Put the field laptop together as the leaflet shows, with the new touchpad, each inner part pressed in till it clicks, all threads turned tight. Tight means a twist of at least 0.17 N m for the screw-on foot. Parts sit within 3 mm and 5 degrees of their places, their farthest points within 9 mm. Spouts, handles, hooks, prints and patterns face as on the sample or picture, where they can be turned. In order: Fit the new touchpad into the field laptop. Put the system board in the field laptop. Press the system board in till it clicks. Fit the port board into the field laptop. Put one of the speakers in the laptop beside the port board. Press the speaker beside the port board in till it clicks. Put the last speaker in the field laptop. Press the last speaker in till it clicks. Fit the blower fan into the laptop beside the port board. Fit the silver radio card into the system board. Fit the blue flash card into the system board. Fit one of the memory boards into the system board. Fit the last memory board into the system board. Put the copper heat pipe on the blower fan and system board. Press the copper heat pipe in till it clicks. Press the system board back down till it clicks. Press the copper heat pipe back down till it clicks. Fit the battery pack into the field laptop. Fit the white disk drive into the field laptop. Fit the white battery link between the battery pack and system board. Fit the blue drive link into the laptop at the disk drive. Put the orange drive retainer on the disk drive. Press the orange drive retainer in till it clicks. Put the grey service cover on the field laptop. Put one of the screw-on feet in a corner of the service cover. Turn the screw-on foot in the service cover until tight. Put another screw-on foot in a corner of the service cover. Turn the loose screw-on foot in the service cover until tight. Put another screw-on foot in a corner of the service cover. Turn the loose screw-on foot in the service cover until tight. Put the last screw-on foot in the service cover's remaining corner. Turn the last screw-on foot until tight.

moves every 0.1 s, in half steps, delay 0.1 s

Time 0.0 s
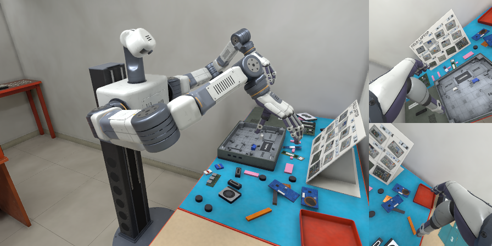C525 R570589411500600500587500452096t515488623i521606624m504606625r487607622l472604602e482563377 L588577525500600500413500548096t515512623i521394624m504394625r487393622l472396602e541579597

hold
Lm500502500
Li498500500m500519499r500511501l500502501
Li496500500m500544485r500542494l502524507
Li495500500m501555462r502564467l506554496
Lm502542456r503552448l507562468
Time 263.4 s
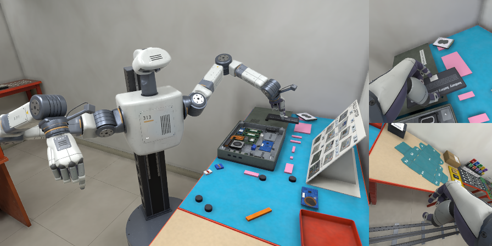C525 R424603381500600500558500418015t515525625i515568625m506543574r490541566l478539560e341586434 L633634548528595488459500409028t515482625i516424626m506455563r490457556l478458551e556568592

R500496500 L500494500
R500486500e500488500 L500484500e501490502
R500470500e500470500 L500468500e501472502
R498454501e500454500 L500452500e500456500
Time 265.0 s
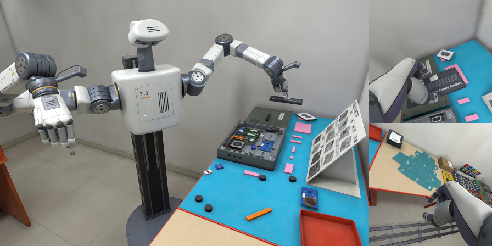C525 R424576381500600500558500418015t515525625i515568625m506543574r490541566l478539560e341559434 L633607548528595488459500409028t515482625i516424626m506455563r490457556l478458551e556541592

hold
hold
hold
B500500503
B500500515
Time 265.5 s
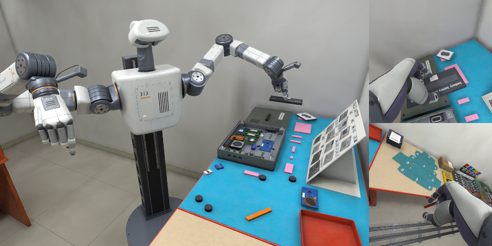C525 R424576381500600500558500418015t515525625i515568625m506543574r490541566l478539560e341559434 L633607548528595487459500409028t515482625i516424626m506455563r490457556l478458551e556542592

B500500534
B500500550
B500500557
B500500555
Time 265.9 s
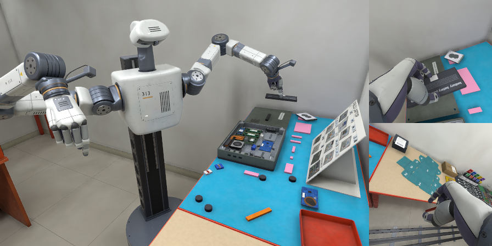C525 R436576379500600500564500423015t515525625i515568625m506543574r490541566l478539560e348559425 L630607563529595490467500406028t515482625i516424626m506455563r490457556l478458551e550542600

B500500542
B500500524
hold
hold
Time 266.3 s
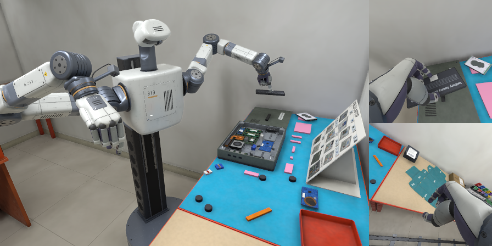C525 R454576378500600500573500432015t515525625i515568625m506543574r490541566l478539560e361559413 L624607586530595493479500402028t515482625i516424626m506455563r490457556l478458551e539542612

hold
hold
hold
L497496493500518500500
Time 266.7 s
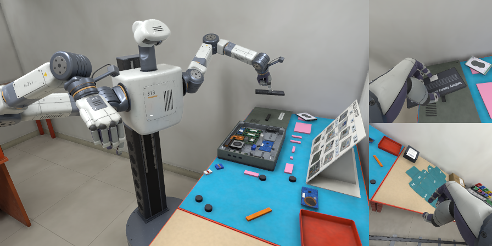C525 R454576378500600500573500432015t515525625i515568625m506543574r490541566l478539560e361559413 L624607585530595493479500402028t515482625i516424626m506455563r490457556l478458551e539542612

L495496483500538500500
L491498474500564500500
L489502465500580500500
L488506462500590500500
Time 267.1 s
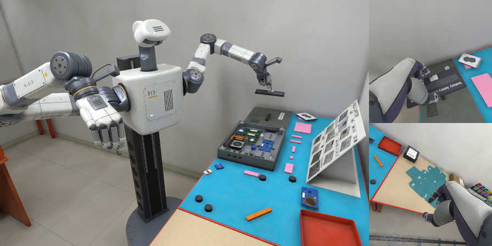C525 R454576378500600500573500432015t515525625i515568625m506543574r490541566l478539560e361559413 L623607581526595485452500412028t515482625i516424626m506455563r490457556l478458551e531542615

L490508456499594498500
L490510456499594498500
L492510458497594499500
L493510459500592500500e489536516
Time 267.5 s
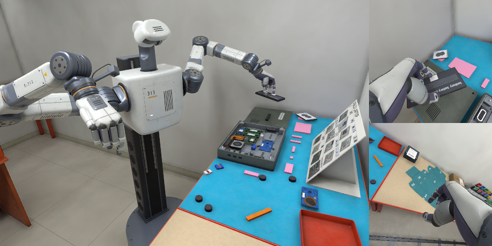C525 R454576378500600500573500432015t515525625i515568625m506543574r490541566l478539560e361559413 L620609572513595473410500456028t515482625i516424626m506455563r490457556l478458551e522546619

L493510459499588498500e502578525
L492512458499590498500e520606526
L492514456498592501500e538612518
L493516453500596500500
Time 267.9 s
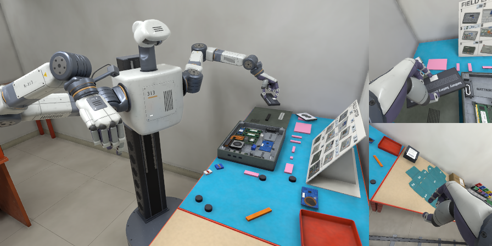C525 R454576378500600500573500432015t515525625i515568625m506543574r490541566l478539560e361559413 L618612564496595470401500514028t515482625i516424626m506455563r490457556l478458551e525562623

L492516451500596500500e570564489
L491516449499596498500
L489516450500594500500
L489516450499596498500
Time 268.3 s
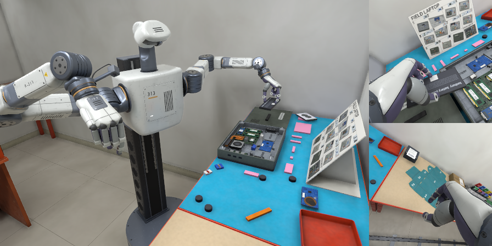C525 R454576378500600500573500432015t515525625i515568625m506543574r490541566l478539560e361560413 L616615557480595476423499564028t515482625i516424626m506455563r490457556l478458551e535572621

L489520450500596500500
L489520450500596500500
L489520450500594500500
L487520451499592498500
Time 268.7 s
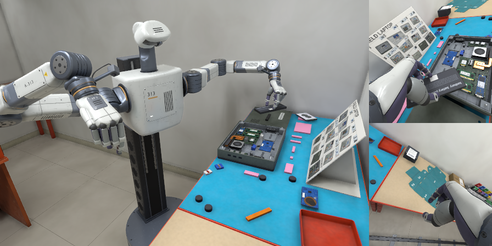C525 R454576378500600500573500432015t515525625i515568625m506543574r490541566l478539560e361559413 L614619547469595495484500599028t515482625i516424626m506455563r490457556l478458551e558577610

L486520449500592500500
L485522450502594499500
L485522450500594500500
L485522450500594500500
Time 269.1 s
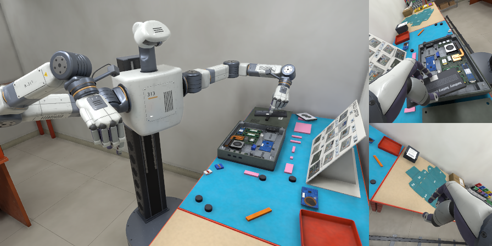C525 R454576378500600500573500432015t515525625i515568625m506543574r490541566l478539560e361559413 L611623539471595511537500593028t515482625i516424626m506455563r490457556l478458551e570577599

L485522450500594500500e559500415
L483522451500594500500e553498418
L482524453500594500500e544498422
L482526453500594500500e539502424
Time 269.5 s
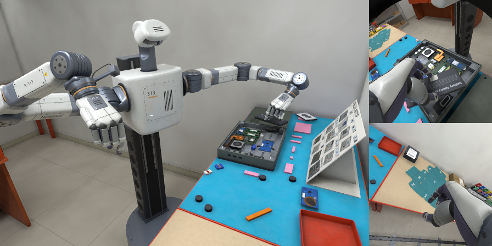C525 R454576378500600500573500432015t515525625i515568625m506543574r490541566l478539560e361559413 L609628529485595527588500547028t515482625i516424626m506455563r490457556l478458551e584578579

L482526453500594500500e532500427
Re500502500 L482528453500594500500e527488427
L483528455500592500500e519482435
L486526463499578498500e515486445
